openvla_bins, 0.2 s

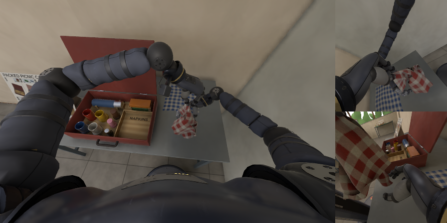R 97 52 628, -32 94 14, -91 -35 22, 56, tips 15 12 125, 23 82 126, 7 82 125, -10 40 66, -22 39 59. L 95 -32 455, 7 53 84, -100 -2 9, 0, tips 14 -37 124, 24 -48 125, 6 -49 125, -10 -43 56, -22 -42 51. Base. Head -3 58. Camera 727, 0 -53 -85

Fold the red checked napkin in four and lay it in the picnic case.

126 132 125 128 128 128 124 128 129 128 128 127 128 128 127 128 128 128 128 128 128 128 128 128 128 128 128 128 1 128 128 128 128 128 128 128 128 128 128 128 128 128 128 128 128 128 128 128 128
